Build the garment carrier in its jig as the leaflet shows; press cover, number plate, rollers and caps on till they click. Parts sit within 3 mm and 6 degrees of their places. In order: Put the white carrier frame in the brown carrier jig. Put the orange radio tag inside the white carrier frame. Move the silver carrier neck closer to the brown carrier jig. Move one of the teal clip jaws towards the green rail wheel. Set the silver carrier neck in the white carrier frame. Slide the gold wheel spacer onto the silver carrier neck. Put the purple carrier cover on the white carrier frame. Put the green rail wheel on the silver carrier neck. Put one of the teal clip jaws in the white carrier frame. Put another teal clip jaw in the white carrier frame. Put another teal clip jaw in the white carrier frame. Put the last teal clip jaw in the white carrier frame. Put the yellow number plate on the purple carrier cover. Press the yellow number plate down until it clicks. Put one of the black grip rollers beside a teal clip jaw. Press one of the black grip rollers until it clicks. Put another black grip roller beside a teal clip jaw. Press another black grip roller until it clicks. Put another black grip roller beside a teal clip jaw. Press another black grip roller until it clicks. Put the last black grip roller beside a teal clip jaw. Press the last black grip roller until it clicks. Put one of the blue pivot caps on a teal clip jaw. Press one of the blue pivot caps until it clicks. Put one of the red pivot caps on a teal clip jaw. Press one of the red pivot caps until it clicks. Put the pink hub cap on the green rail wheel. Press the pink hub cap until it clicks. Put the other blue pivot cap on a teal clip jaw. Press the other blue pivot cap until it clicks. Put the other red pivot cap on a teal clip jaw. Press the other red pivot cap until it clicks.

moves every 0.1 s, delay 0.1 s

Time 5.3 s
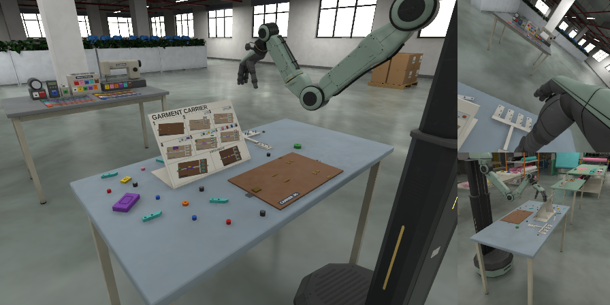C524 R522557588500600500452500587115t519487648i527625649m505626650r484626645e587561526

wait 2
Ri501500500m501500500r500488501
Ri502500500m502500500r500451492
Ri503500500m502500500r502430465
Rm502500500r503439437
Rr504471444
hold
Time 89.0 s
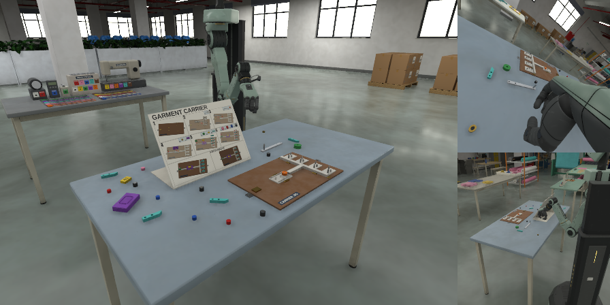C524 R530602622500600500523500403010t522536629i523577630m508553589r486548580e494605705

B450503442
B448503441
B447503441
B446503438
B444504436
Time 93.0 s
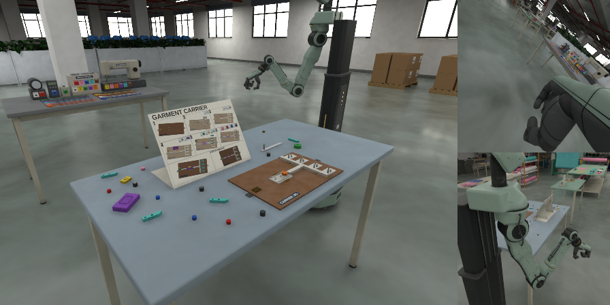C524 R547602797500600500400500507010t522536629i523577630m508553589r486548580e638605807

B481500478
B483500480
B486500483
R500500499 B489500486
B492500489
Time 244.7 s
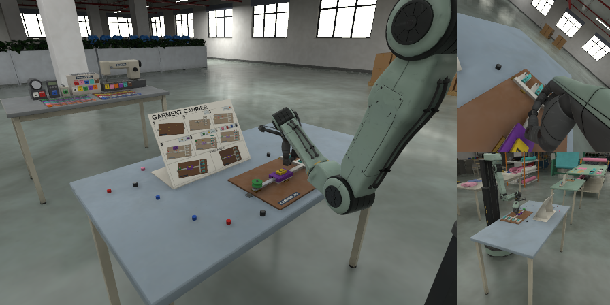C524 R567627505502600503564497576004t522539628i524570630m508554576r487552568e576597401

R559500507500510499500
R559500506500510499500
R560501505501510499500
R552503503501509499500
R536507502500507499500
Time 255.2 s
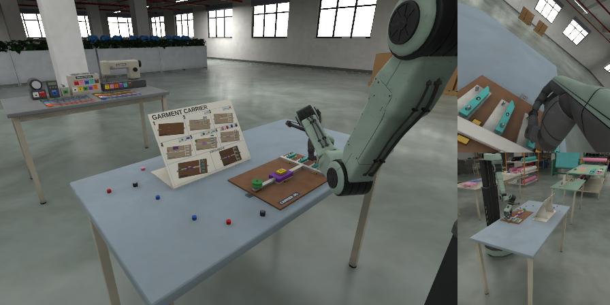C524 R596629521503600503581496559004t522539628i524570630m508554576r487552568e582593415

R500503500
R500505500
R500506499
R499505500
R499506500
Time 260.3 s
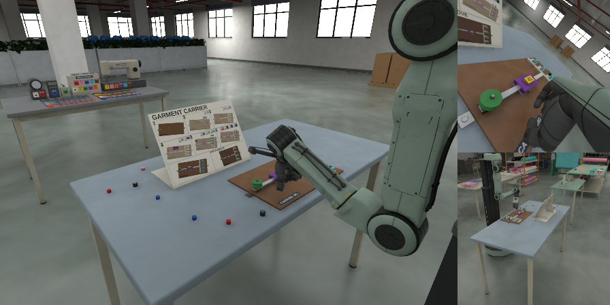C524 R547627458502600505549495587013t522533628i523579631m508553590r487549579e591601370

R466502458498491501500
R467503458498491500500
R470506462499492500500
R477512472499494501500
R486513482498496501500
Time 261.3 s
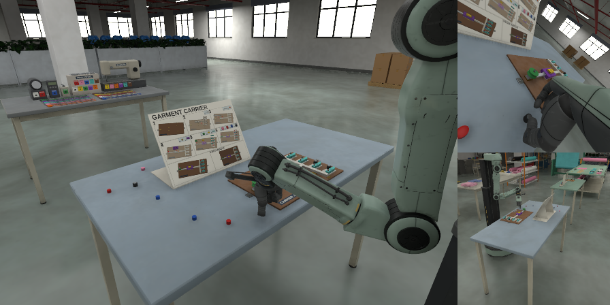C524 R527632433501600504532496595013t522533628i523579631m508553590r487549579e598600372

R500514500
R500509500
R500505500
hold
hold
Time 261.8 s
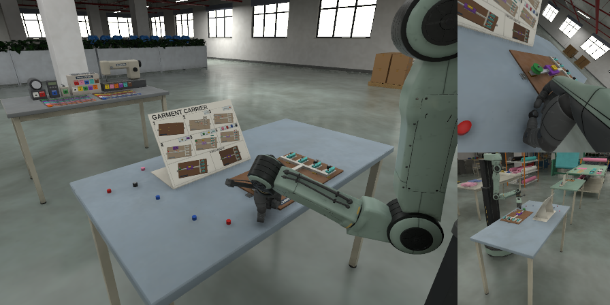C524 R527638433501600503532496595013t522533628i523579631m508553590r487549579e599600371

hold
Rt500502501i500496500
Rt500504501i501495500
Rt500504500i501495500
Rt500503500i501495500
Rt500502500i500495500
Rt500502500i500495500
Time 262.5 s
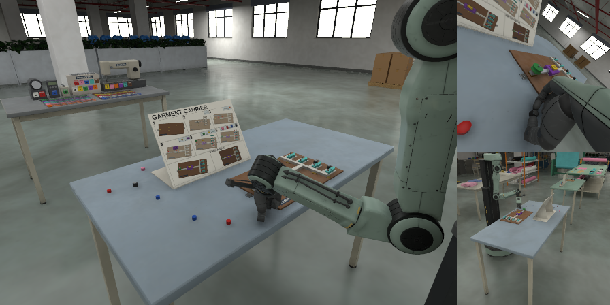C524 R527638433501600503532496595007t522537629i524574631m508553590r487549579e599600371

Rt500498499i500499499
Rt500501498i500498498m500500498r500500499
Rt501504497i501496497m500499496r500500496
Rt501504498
R501493501t501504499i501495499m500500496r500500496
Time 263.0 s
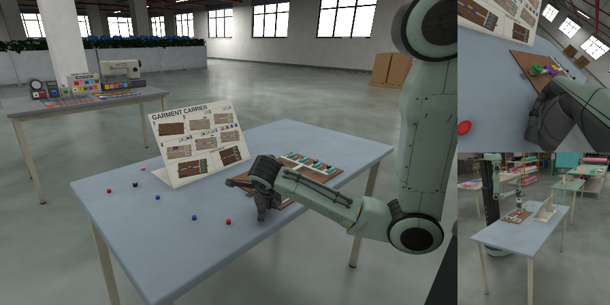C524 R527638433501600503532496595005t522537628i524571630m508552588r487549578e599600371

R502480503m500500496r500500497
R507471514500502500500t500504499m500500496r500500497
R517471531500505500500t500505499i501495498m500500496r500500497
R524477542500507500500t500506499m500500496r500501497
R526487546501508500500
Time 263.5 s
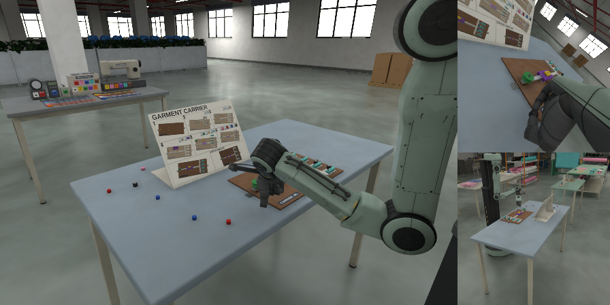C524 R531627440501600503536497593004t523538628i525570631m508552582r487549572e595600371

R527495547501509499500m500500496r500501497
R528499549501509499500
R529500552501509499500
R531501554501509499500i500494497m500502499r499502499
R531501555501510499500
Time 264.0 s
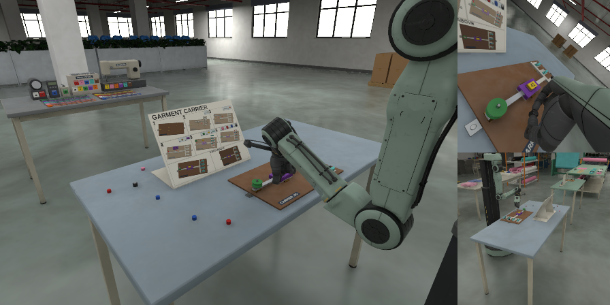C524 R546623466501600502550497586003t522539629i525570631m508552577r487550569e585601377

R532501556501510499500
R531500556502510500500
R531500556502510500500
R532500556501510499500
R532500557501510499500
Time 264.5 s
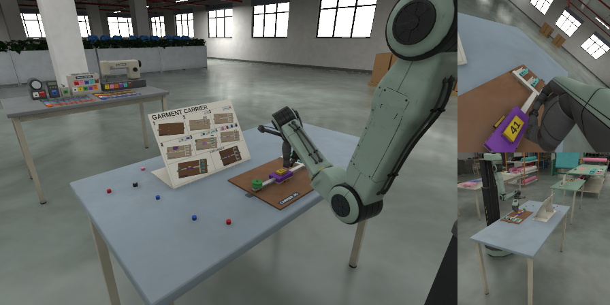C524 R563624497502600502565497576004t522538629i524570631m508554576r486552568e577598396

R531501557501510499500
R531503556501509499500
R530506553501509500500
R523512541502507500500
R514517525502504499500
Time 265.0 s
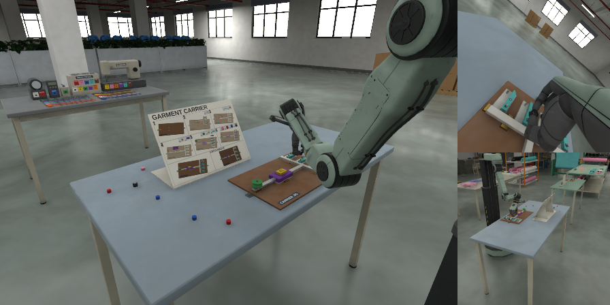C524 R581625528502600501578497562004t522538629i524570631m508554576r486552568e576589423

R506513511501502499500
R500504503501501500500
hold
hold
R500504500
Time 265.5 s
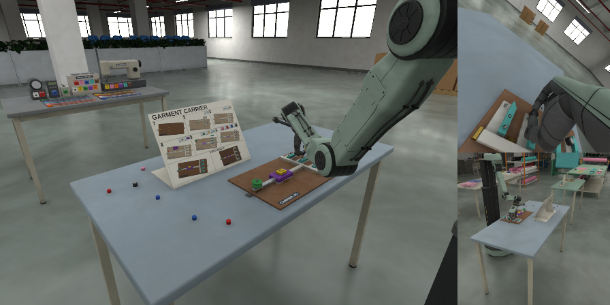C524 R585629534503600502581496559004t522538629i524570631m508554576r486552568e577586428

R500506499
R499506499
R499506499
R500506500
R500507500
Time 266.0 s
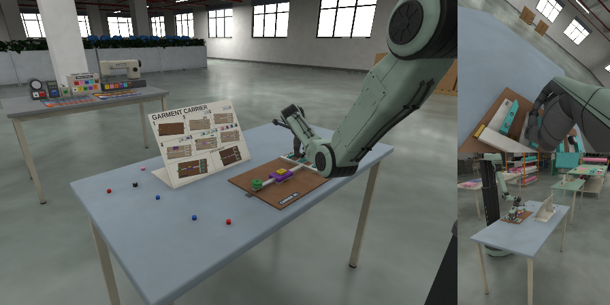C524 R585632534503600502581496559004t522538629i524570631m508554576r486552568e577586427

R500506500
R500504500
R500502500
hold
hold
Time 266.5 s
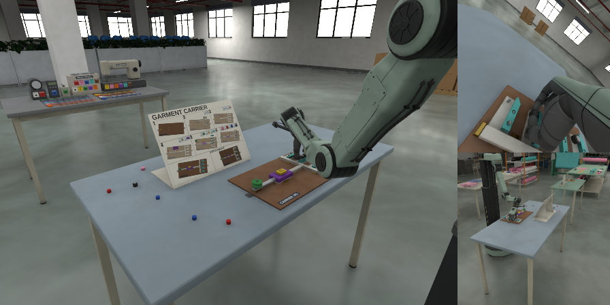C524 R585634534503600502581496559004t522538629i524570631m508554576r486552568e577587427

Rt500502499i501497499
R500500500t500500501i500500501
Rt500499500i500501500
hold
Rt500499499i500501499
Rt500499500i500501500
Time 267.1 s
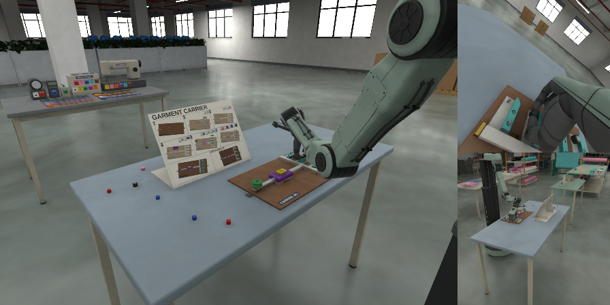C524 R585634534503600502581496559006t522537629i524571631m508554576r486552568e577587427

Rt500495500i499506500m500500501r500500501
R500499500t500493500i499508499m500499506r500498505
R500495500t500496500m500498509r501497508
R500490500t501500500i500503500m500498509r501497508
R499489499t500503500m500500507r500499506
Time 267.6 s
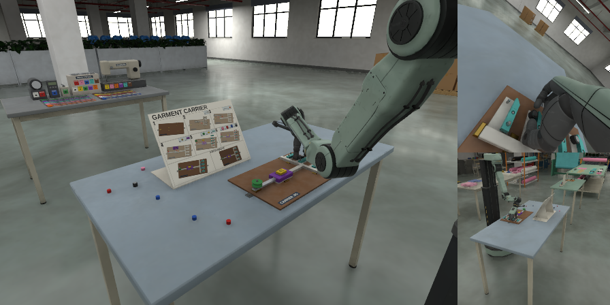C524 R585633534503600502581496559016t522531629i523579630m508552583r486549574e577587427

R497492497r500500504
R493497491m500501503
R490500487
R493502491
R498504497
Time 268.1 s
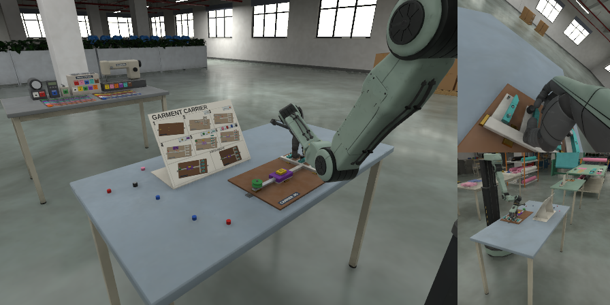C524 R582630530503600503581496559013t522534629i523579631m508553589r487549579e576588425

R500508500
R500511500
R499514500
R499516499
R498515499i499502504
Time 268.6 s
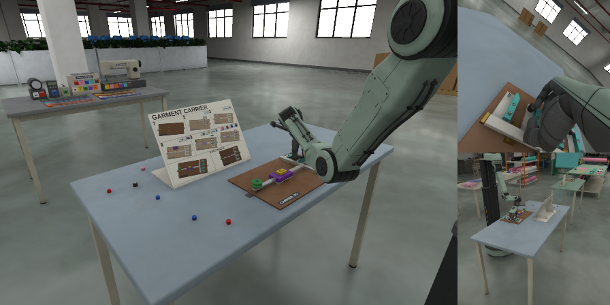C524 R582632530503600504581495559012t522534629i524577627m508553589r487549579e576588424

Ri499503505
R498514499i498504506
Ri498504507
R498512499i498505507
R498498499i498506508
R496484498i498506508
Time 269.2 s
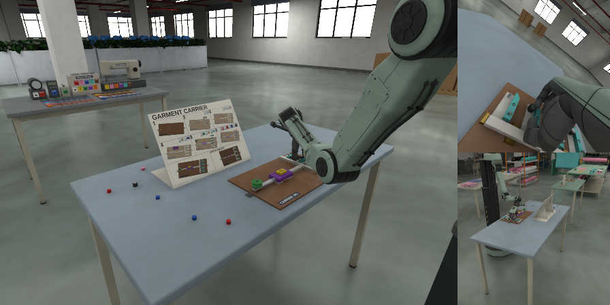C524 R582632530504600505581494559012t522534629i524577629m508553589r487549579e576589423

R490481494498498500500i498505505
R479483487499495500500i500499498
R464489477500492500500i501497496
R452492471500489500500i501497496
R449488469499488500500i501498498
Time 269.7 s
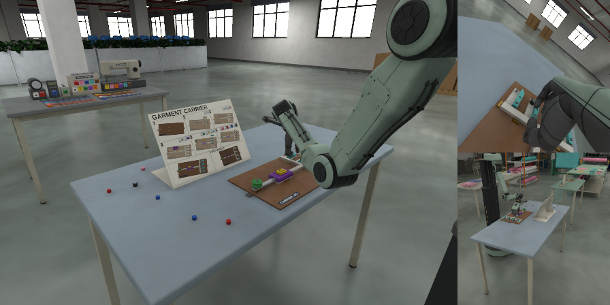C524 R569624522503600503575495566014t522533629i523580632m508553589r487549579e573590420

R451479470499488500500
R452473471500489501500
R453471471499489501500
R452471471499489500500
R451472471499489500500
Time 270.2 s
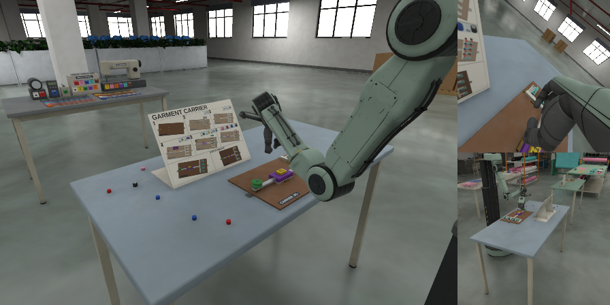C524 R542611506503600504559495581013t522534629i523579631m508553589r487549579e567593410

R451474471499489501500
R450476470499488501500
R450478469499488500500
R449478469499489500500
R448480470499489501500
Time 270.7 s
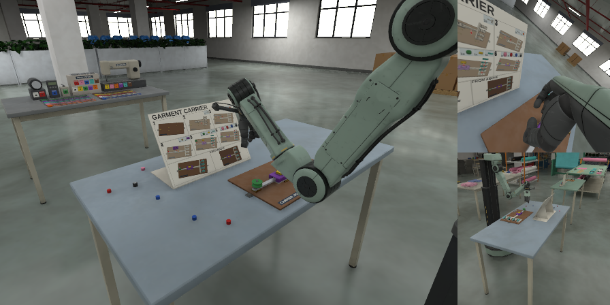C524 R515598489502600504540495592013t522534629i523579631m508553589r487549579e557592407

R447482469499488501500
R447484468499487501500
R448486468500487501500
R448488468500488500500
R446491468499488500500
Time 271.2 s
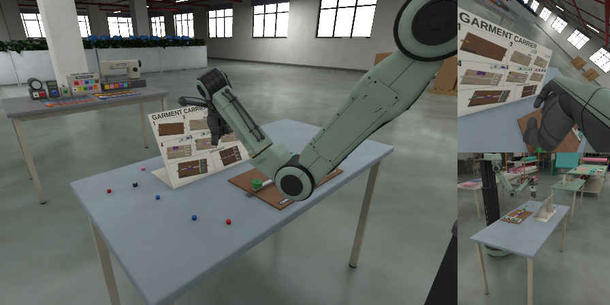C524 R486589471501600505517495598013t522534629i523579631m508553589r487549579e543587403

R446494468499488501500
R449495469500488501500
R458497475500490501500
R470499482499493501500
R485500491499496501500
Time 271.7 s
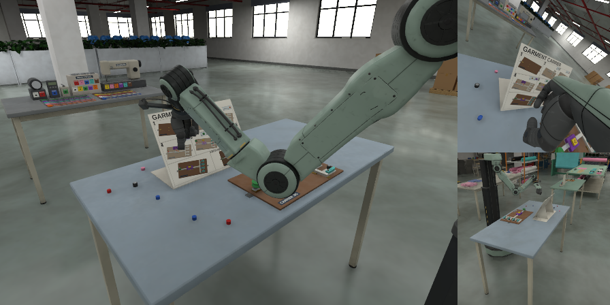C524 R460586455501600505497495600013t522534629i523579631m508553589r487549579e530581398

R496500498
hold
hold
hold
hold
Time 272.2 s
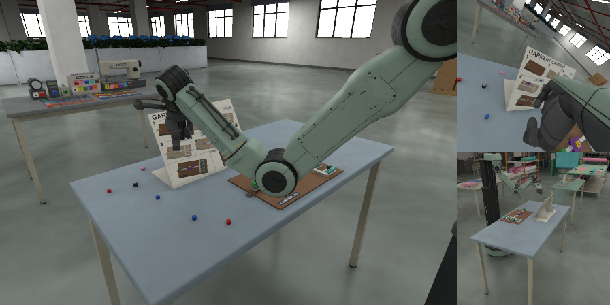C524 R457586454500600504495496600013t522534629i523579631m508553589r487549579e529581397

B506500502
B516500505
B527500509
B537500513
B545501516
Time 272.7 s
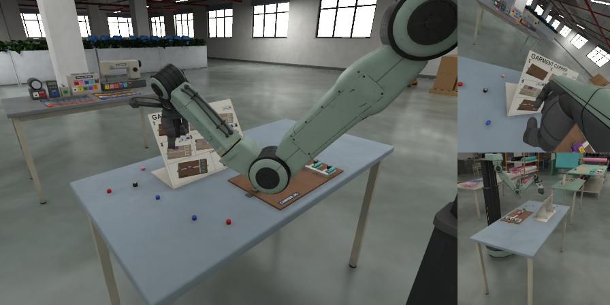C524 R451586458499600504493496600013t522534629i523579631m508553589r487549579e525581402

B551501518
B554501518
B555501518
B555501518
B552501517
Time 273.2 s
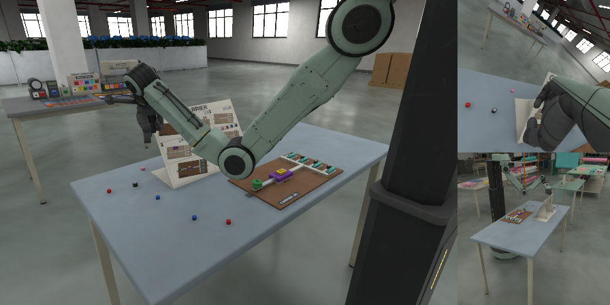C524 R427586471499600504486496599013t522534629i523579631m508553589r487549579e505581419

B547501516
B540501513
B531500509
B520500505
B508500503
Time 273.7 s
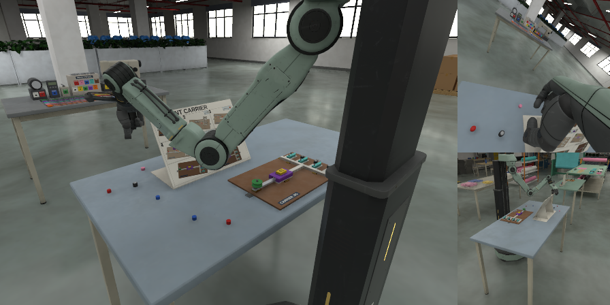C524 R408587481500600504481496598013t522534629i523579631m508553589r487549579e488581434

hold
hold
hold
hold
R499512501
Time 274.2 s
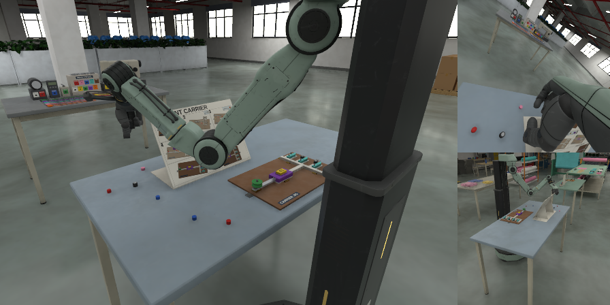C524 R408586481499600504481496598013t522534629i523579631m508553589r487549579e487581435

R500524499
R501537498
R500546498
R499551498
R498551498
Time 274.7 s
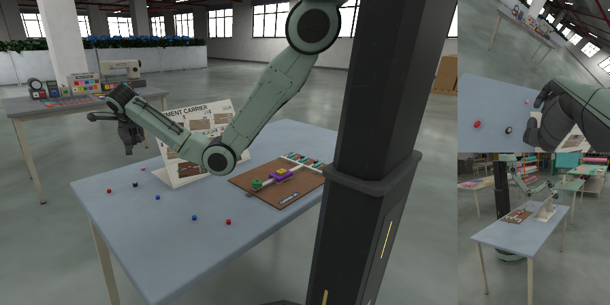C524 R408604480500600504481496598013t522534629i523579631m508553589r487549579e493585434

R499551498
R501549499
R501539500
R500528500
R500515500
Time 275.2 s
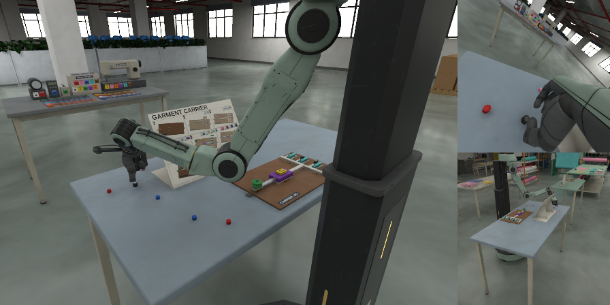C524 R407629480500600504481496598013t522534629i523579631m508553589r487549579e500589432

hold
hold
R500499500500499500500
hold
hold
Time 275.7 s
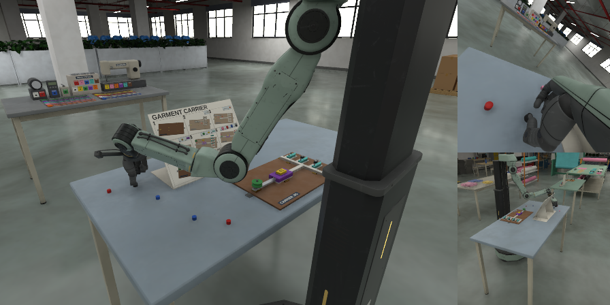C524 R407632480499600504480496598013t522534629i523579631m508553589r487549579e501590431

R501502501
R501504502
R501509502
R500512500
R500511500
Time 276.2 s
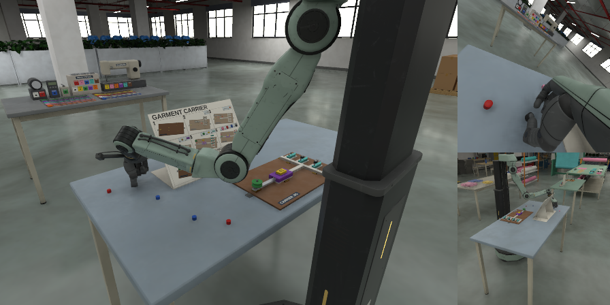C524 R408635480500600504480496598013t522534629i523579631m508553589r487549579e502590432

R500507500
hold
R500501500
hold
hold
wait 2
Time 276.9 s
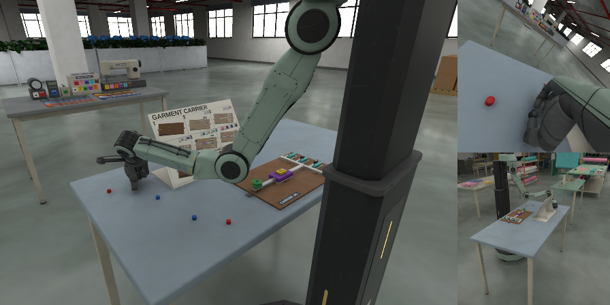C524 R408638480499600504480496598013t522534629i523579631m508553589r487549579e502590432

R500499499
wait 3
Rt500502500i500496500
Rt500504500i500495500
Ri500495500
Rt500503500i501494500
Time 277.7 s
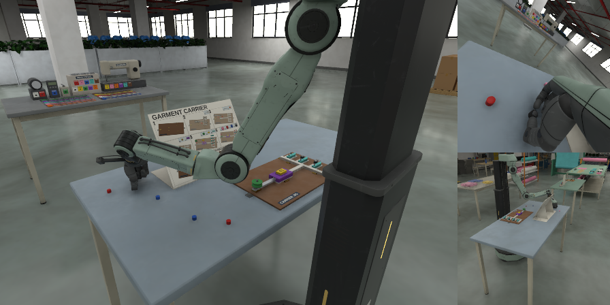C524 R408637480499600504480496598010t522535629i523576631m508553589r487549579e502590431

Rt500502500i501495500
Rt500502500i501494500
Rt500498500i500499499
Rt500501499i500498498m500499498r500500499
Rt501504498i501496497m500499496r500500496
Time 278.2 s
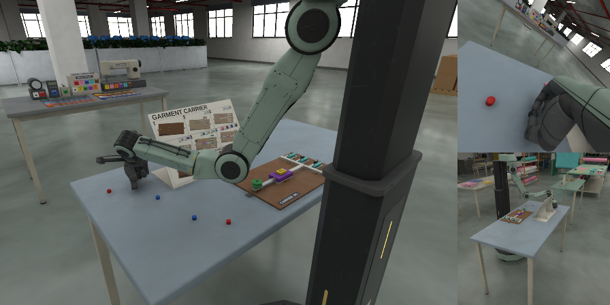C524 R408637480499600504480496598005t522537629i524570631m508553589r487549579e502590431

hold
R502497498501501500500t501505498i501495498m500500496r500500496
R504492495502501500500t500505498m500500496r500500497
R513488483504503499500m500500496r500500497
R527484465509506497500m500500496r500501497
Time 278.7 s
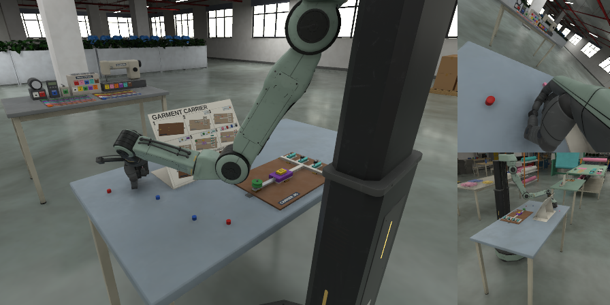C524 R408636479499600505481495598003t523538628i525570630m508552584r487549574e503591431

R539484456512508496500m500500496r500501497
R547484459511509497500
R553486469509509498500m500500497r500501497
R558488482507509499500
R561491496505509499500m500501498r500501498
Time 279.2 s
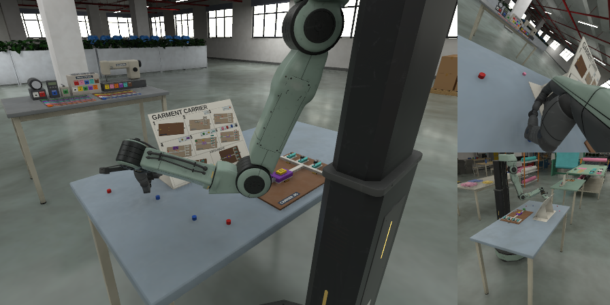C524 R430627460505597523494477597003t522539628i525570630m508552578r487550570e518597421

R562495509503509499500
R560497520501510499500
R557499528500510499500
R556500533498511499500
R555500536497512499500
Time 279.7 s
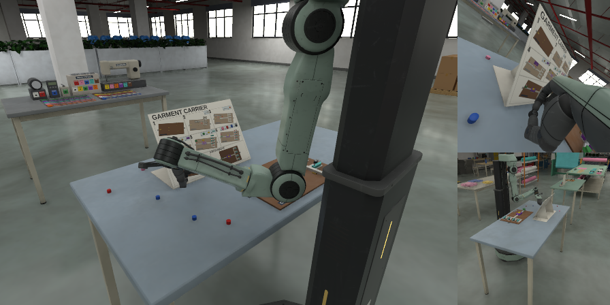C524 R463624467508596527511472595004t522539628i525570630m508553576r487551568e542601422

R552499537498513500500
R548499536498513500500
R544499535497512500500
R542499533497511500500
R541499532498511501500
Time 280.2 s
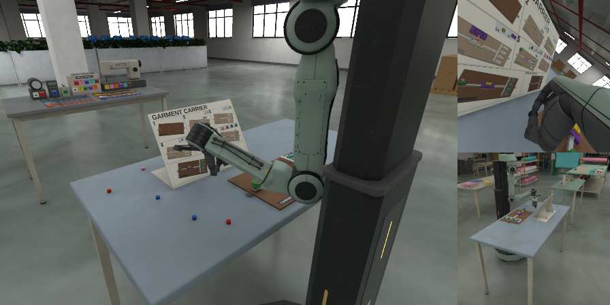C524 R491623486512598517533479592004t522539628i525570630m508553576r487551568e555600419

R539500531499510501500
R539501530499509501500
R539500529499509501500
R539500530499509501500
R540501530499509502500
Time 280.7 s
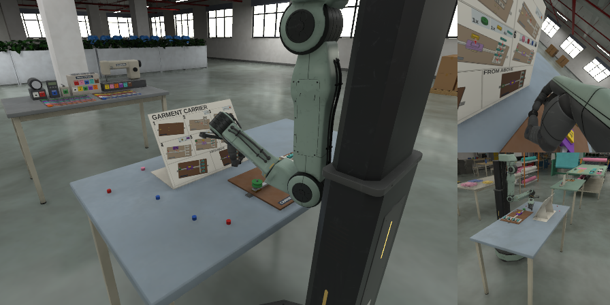C524 R512624502512599510550485585004t522539628i525570630m508553576r487551568e555600415

R541502530500509502500
R542502530500508501500
R543501531500508501500
R544502532500508501500
R546503533500508502500
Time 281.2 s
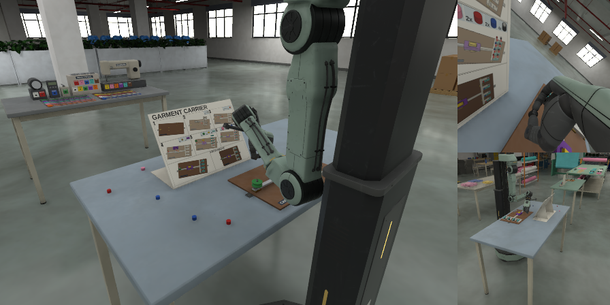C524 R535624519509599506563490577004t522539628i525570630m508553576r487551568e549601417

R548503534500509502500
R551502536500510501500
R553503537500510501500
R554503538500509502500
R544504530500507501500
